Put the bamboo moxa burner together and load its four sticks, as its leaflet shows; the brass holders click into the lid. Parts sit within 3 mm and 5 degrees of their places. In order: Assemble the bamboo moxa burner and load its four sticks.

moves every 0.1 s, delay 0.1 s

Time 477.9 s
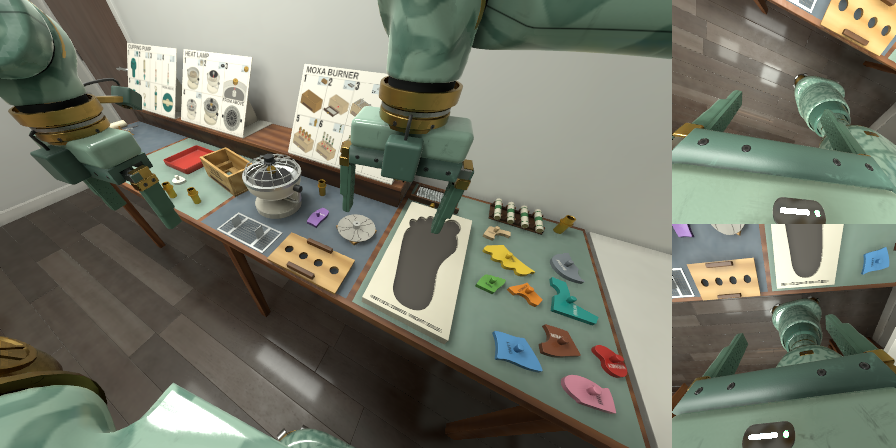C545 R517554306500600500594500466110e580502270 L424560315501600500594499466110e382490257 E520545

hold
R508501496500501500500
R521504491500503500500
R534506485500505500500 L501499499
R543507480500506500500
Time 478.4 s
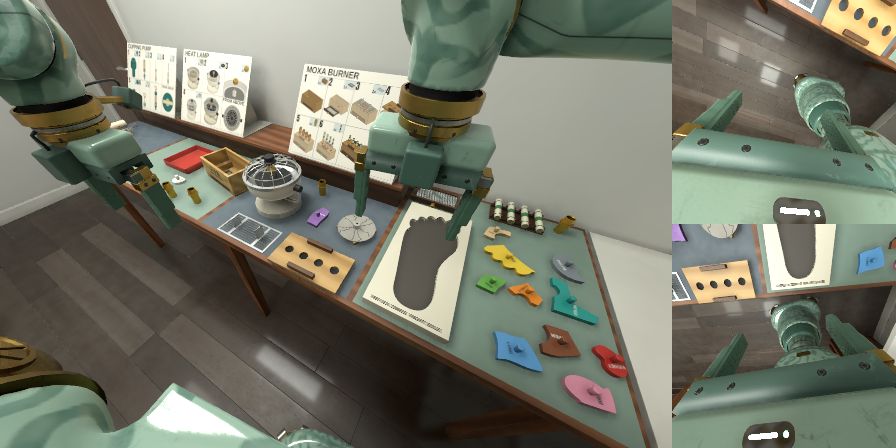C545 R523555304500600500593500463110e585503268 L424560315501600500594499466110e383490257 E520545

R548508478500506500500 L500499499
R549509478500506500500
R549509478499506500500
R550509478499507499500
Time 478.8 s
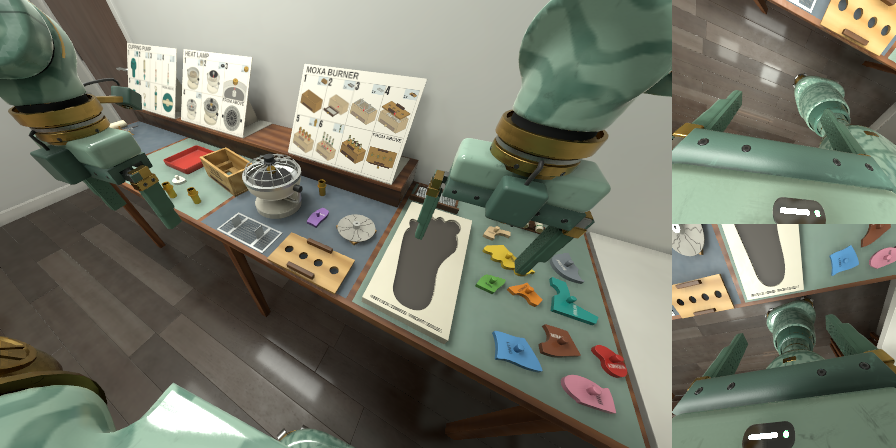C545 R544559295499600501589501455110e604506257 L424560315501600500594499466110e382490257 E520545

R549509478499507499500
R548508478500506499500
R549508478500506499500
R549509478499507500500
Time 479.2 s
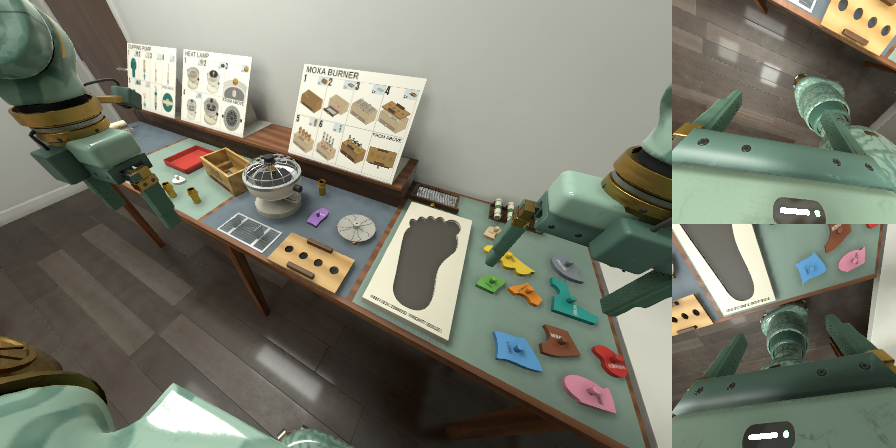C545 R566563285500600501584501446110e620511240 L424560315501600500594499466110e382490257 E520545

R549509479499507500500
R549508479500507499500
R549508478500506499500
R549509478499506499500
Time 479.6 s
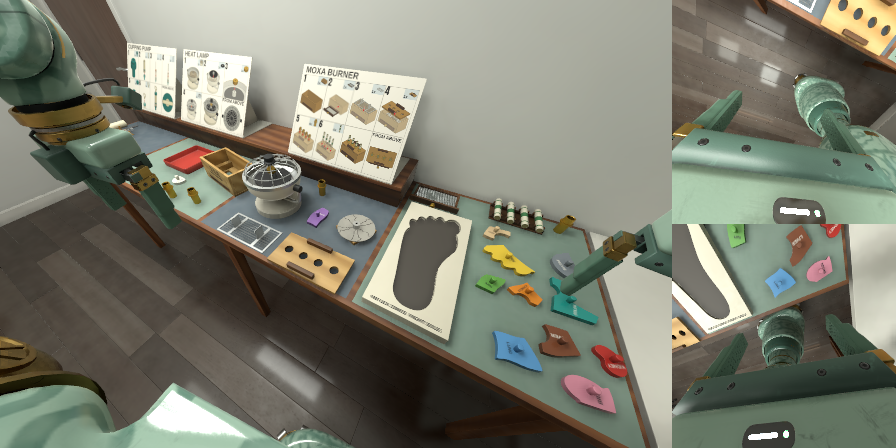C545 R588567276499600501578501438110e629518219 L424560315501600500594499466110e382490257 E520545

R542508482499506499500
R531505487500505499500
R518503492
R507501497
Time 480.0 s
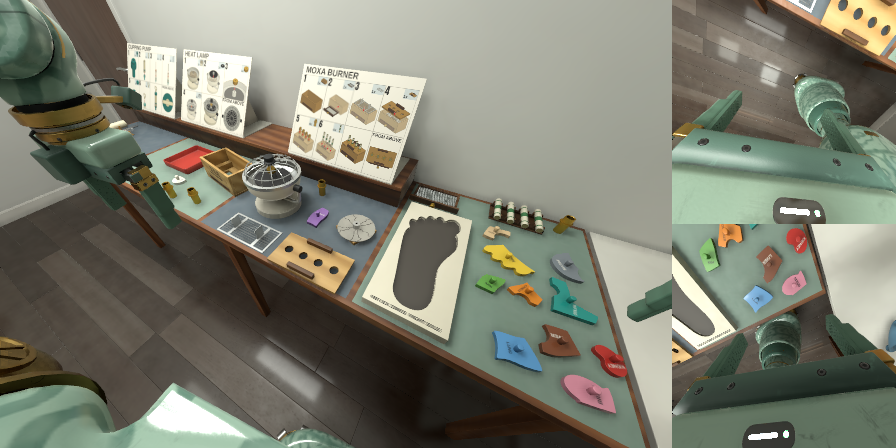C545 R604570269499600500573501432110e632526204 L424560315501600500594499466110e382490257 E520545

R502499500
hold
hold
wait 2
L499499504501501500500
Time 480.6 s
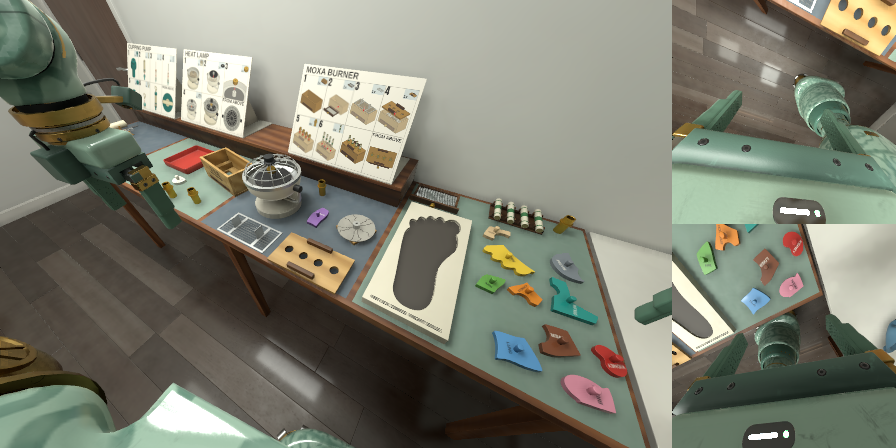C545 R605570269500600500573500432110e632526202 L424560315501600500594499466110e382490257 E520545

L498497515502504500500
L496496528504507500500e495511518
L493495540506509500500e492518524
L488495551508510499500e491523529
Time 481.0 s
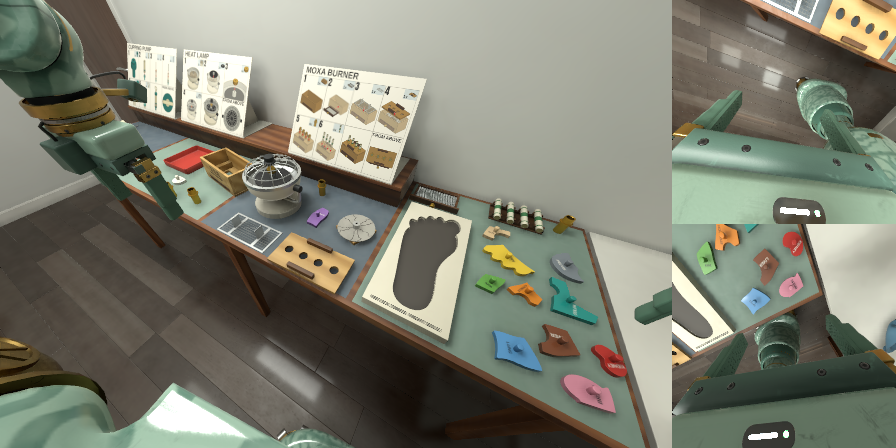C545 R605570269500600500573500432110e632526202 L423559322501600503592500460110e381492261 E520545

L482497559509510499500e490530531
L473502561509509499500e489538531
L461510559508505499500e489544528
L447519552506501500500e489548523
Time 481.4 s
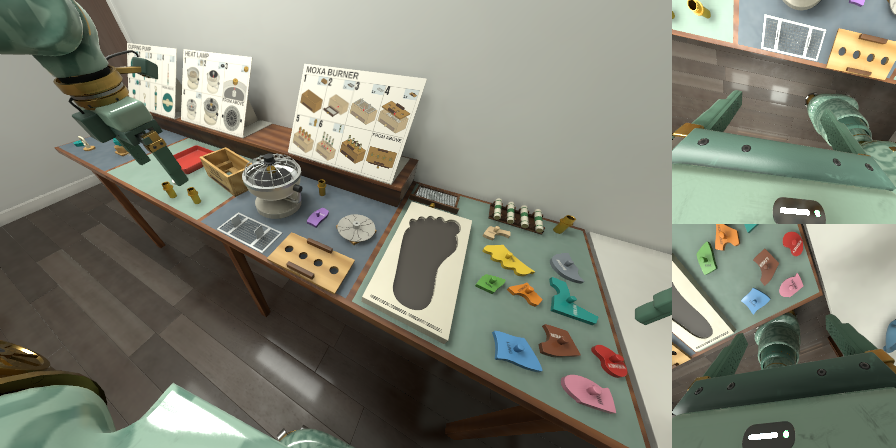C545 R605570269500600500573500432110e632526202 L414558346504599514585504448110e377505274 E520545

L433531540503498501500e489553517
L424543525500495502500e490554509
L420552507497492502500e491551502
L422555489494490502500e493547496
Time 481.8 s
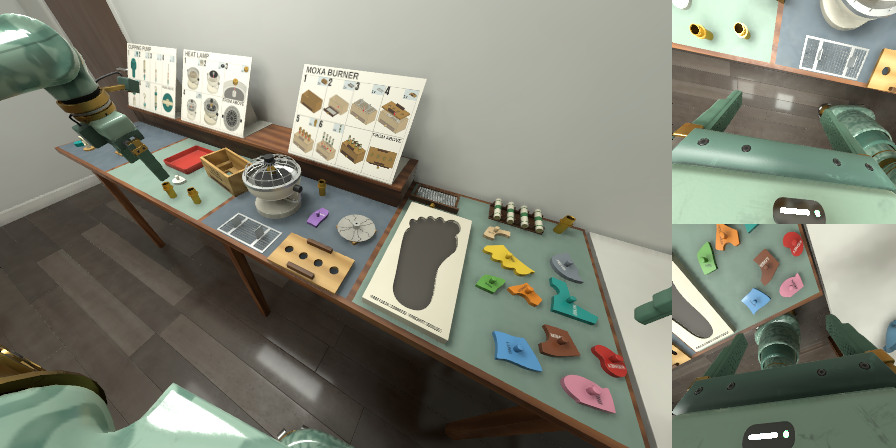C545 R605571269500600500573500432110e633526202 L386572363504598517586505450110e373526282 E520545

L430553476492491502500e494541493
L441548470491492502500e496532492
L456538470492493502500e497523492
L472524478494495502500
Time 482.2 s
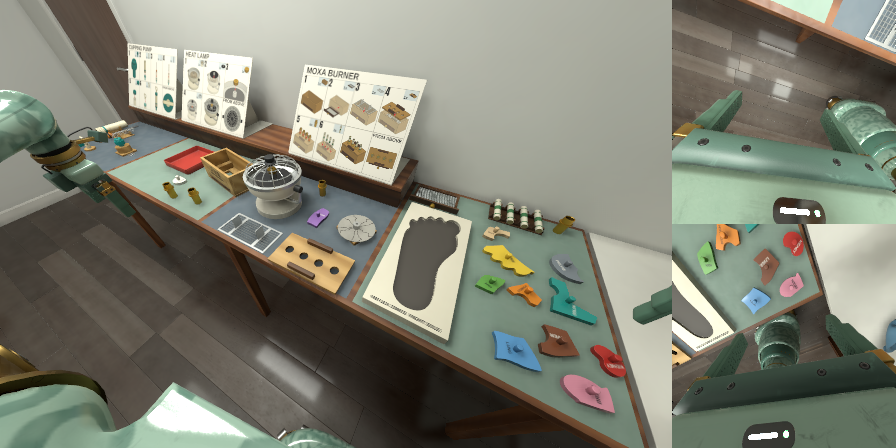C545 R605571269500600500573500432110e633526203 L356596353501600505592501461110e371544280 E520545

L488509490
L496502496
R500500499 L499500499
L500500500500500500500
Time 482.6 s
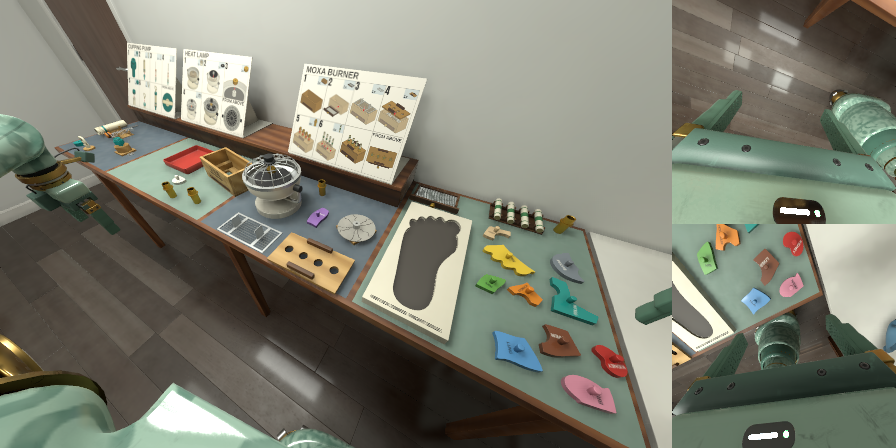C545 R605570269500600500573500432110e632526202 L349602347500600500594500465110e370548278 E520545

hold
B501500499
B505501497
B510502494
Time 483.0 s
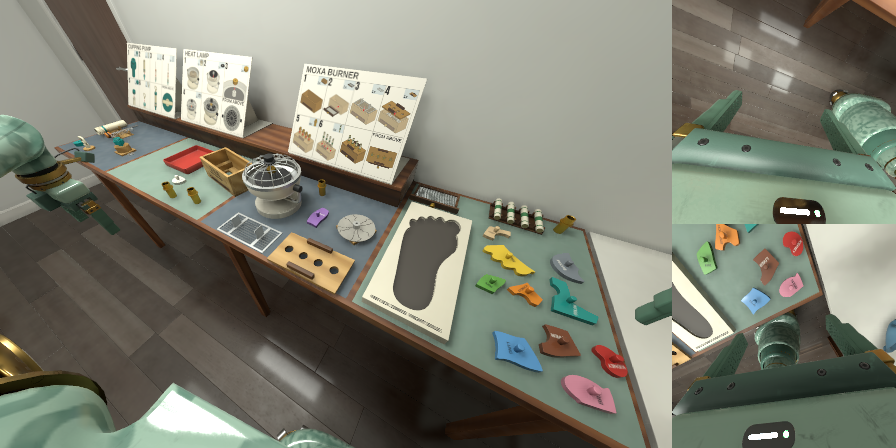C545 R605570269500600500573500432110e633526202 L349602347500600500594500465110e370548278 E520545

B514503491
B518504489
B522505487
B525506485
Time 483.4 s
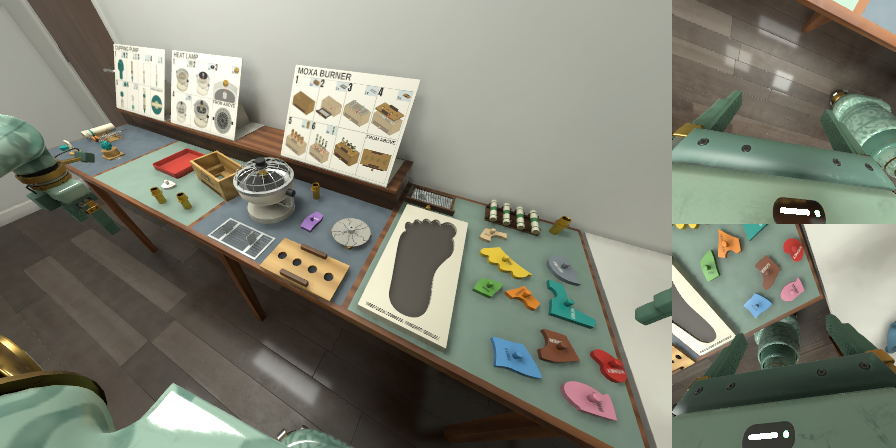C545 R605570269500600500573500432110e633526202 L349602347500600500594500465110e370548278 E520545

B527506484
B528506483
B528506483
B528506483
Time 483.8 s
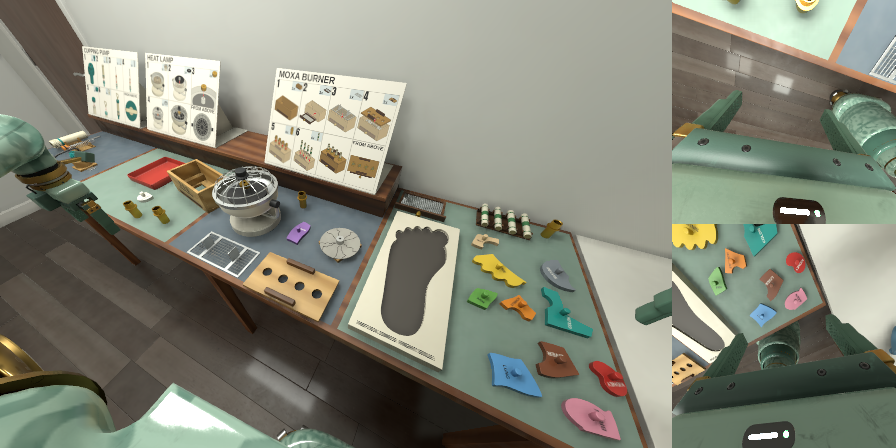C545 R605570269500600500573500432110e633526202 L349602347500600500594500465110e370548278 E520545

B526506484
B524506486
B521505488
B517504489
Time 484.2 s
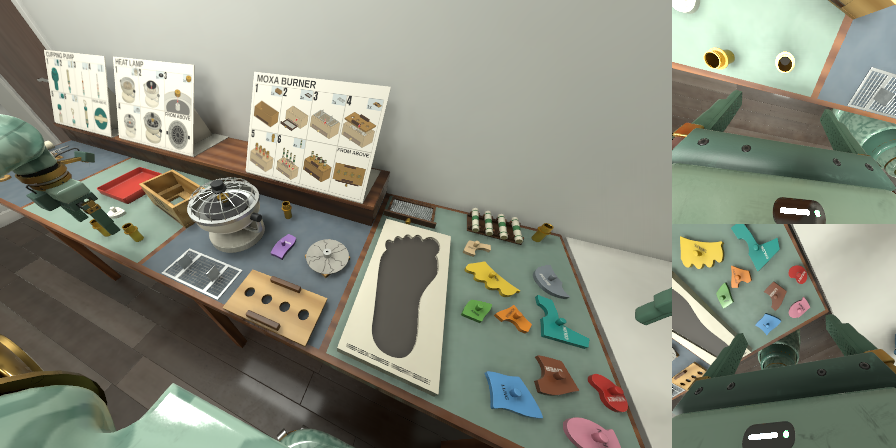C545 R605570269500600500573500432110e633526203 L349602347500600500594500465110e371548279 E520545

B513503492
B508501495
hold
hold
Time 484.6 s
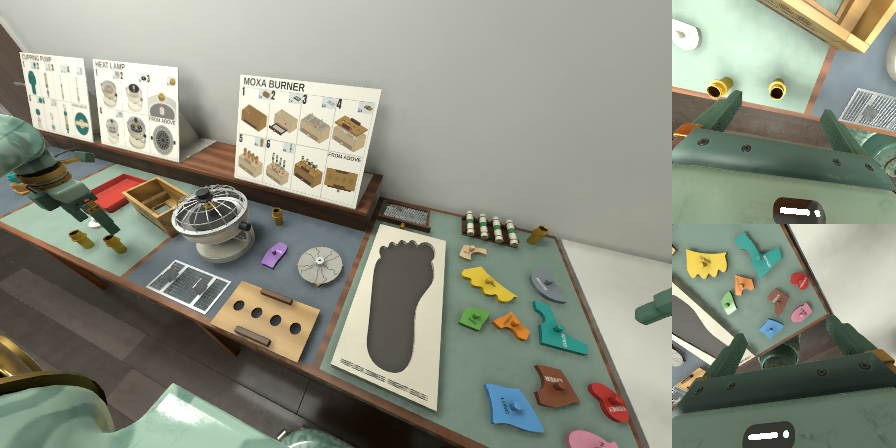C545 R605570269500600500573500432110e632526202 L349602347500600500594500465110e370548278 E520545

hold
hold
hold
hold
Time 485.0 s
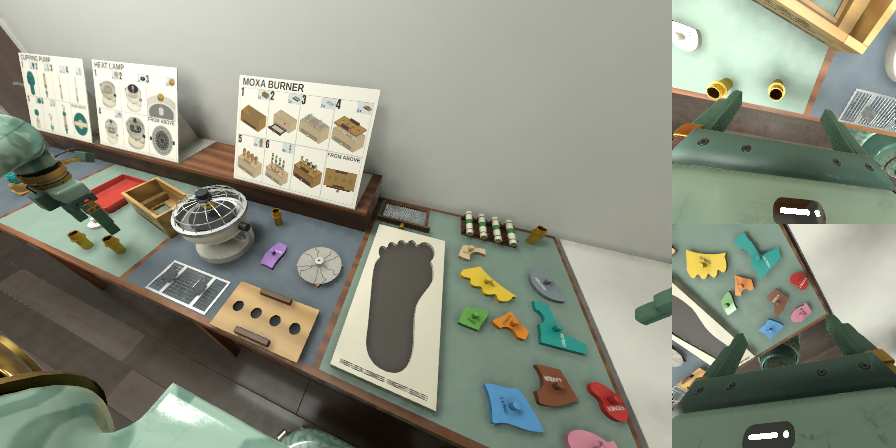C545 R605570269500600500573500432110e633526202 L349602347500600500594500465110e370548278 E520545

hold
L497507500500500500473
L495514500500500499460
L494516500500500499460
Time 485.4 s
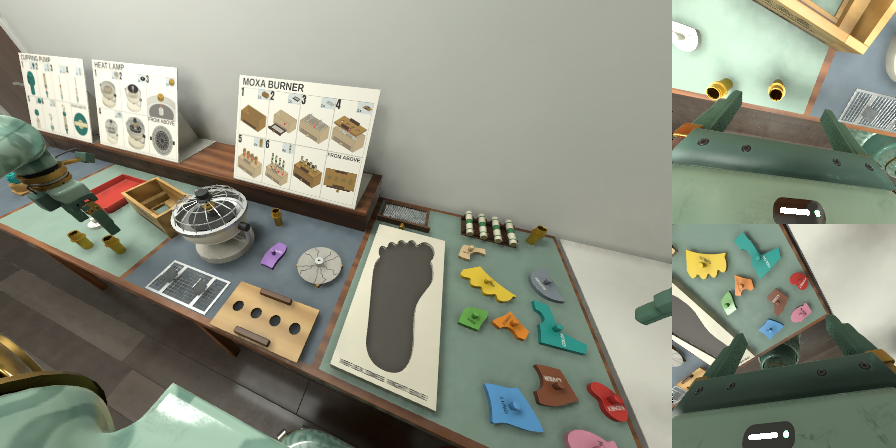C545 R605570269500600500573500432110e632526202 L348603347500600500594500465108e370547278 E520545

L494516500500500499467
L496519499
L498522499499500500500e506472513
Re501502501 L499521499e509474518
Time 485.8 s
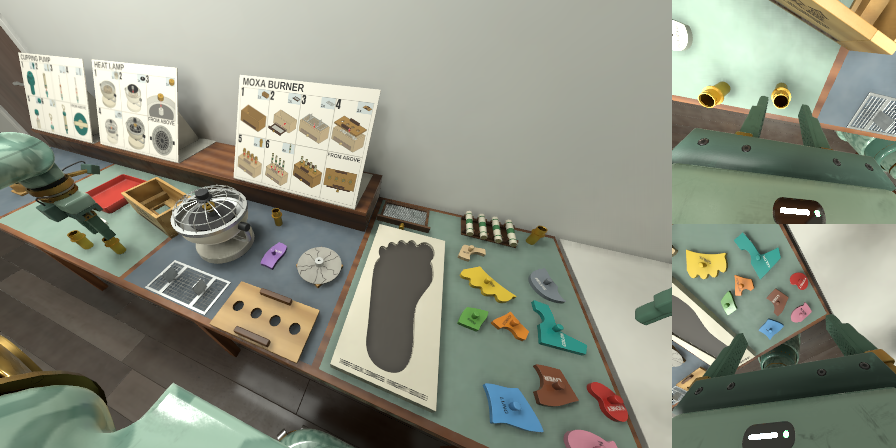C545 R605570269500600500573500432110e632526202 L346611347501600500594499465044e371543280 E520545

L499516501500500500500e507488513
L500509500
L500503500
hold
